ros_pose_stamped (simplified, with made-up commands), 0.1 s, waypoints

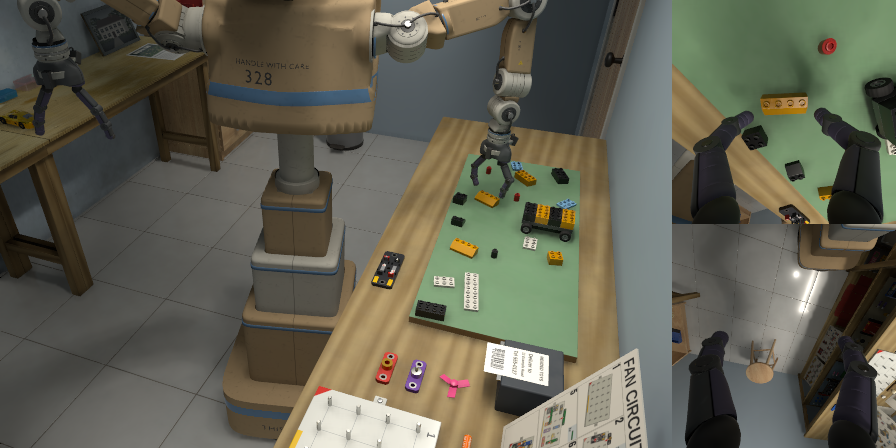R 404 -369 404, 0 0 -100, 0 100 0, 126, tips 0 -74 146, 0 74 147. L -47 544 69, 0 0 -100, 68 74 0, 72, tips 0 44 146, 0 -44 147. Base. Camera 1374 272 892, -82 -10 -57, -12 99 0
right_pose: {position: {x: 0.4040, y: -0.3690, z: 0.4040}, orientation: {x: 0.000, y: 1.000, z: 0.001, w: 0.001}}
right_gripper: {position: 0.1261}
right_thumb: {thumb_x: 0.0000, thumb_y: -0.0744, thumb_z: 0.1461}
right_index: {index_x: 0.0000, index_y: 0.0736, index_z: 0.1467}
left_pose: {position: {x: -0.0469, y: 0.5435, z: 0.0691}, orientation: {x: 0.362, y: 0.932, z: -0.002, w: 0.001}}
left_gripper: {position: 0.0719}
left_thumb: {thumb_x: 0.0000, thumb_y: 0.0442, thumb_z: 0.1464}
left_index: {index_x: 0.0000, index_y: -0.0443, index_z: 0.1469}
base: {forward: 0.0000, left: 0.0000, turn_left: 0.000}

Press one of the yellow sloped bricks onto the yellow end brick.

right_pose: {position: {x: 0.4041, y: -0.3687, z: 0.4040}, orientation: {x: 0.000, y: 1.000, z: 0.001, w: 0.001}}
left_pose: {position: {x: -0.0450, y: 0.5430, z: 0.0427}, orientation: {x: 0.366, y: 0.931, z: -0.001, w: 0.001}}
left_gripper: {position: 0.0708}
left_index: {index_x: 0.0000, index_y: -0.0438, index_z: 0.1471}
base: {forward: -0.0001, left: 0.0000, turn_left: 0.000}
